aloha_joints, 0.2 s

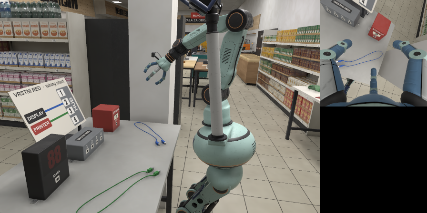R joints 11 -27 138 47 30 29, 368 14 371, 66 21 -72, 27 -96 -4, 103, tips 0 -63 147, 50 29 147, -50 29 147. Torso joints 274. Base. Camera -285 1218 599, 42 -86 -29, -90 -44 2
[0.201, -0.476, 2.410, 0.818, 0.516, 0.510, 0.72, 0.000, -0.063, 0.147, 0.050, 0.029, 0.147, -0.050, 0.029, 0.147, 0.274, 0.000, 0.000, 0.000]

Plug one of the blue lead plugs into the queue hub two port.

[0.052, -0.457, 2.392, 0.356, 0.327, 0.852, 0.59, 0.000, -0.055, 0.147, 0.040, 0.023, 0.147, -0.040, 0.023, 0.147, 0.274, 0.000, 0.000, 0.000]
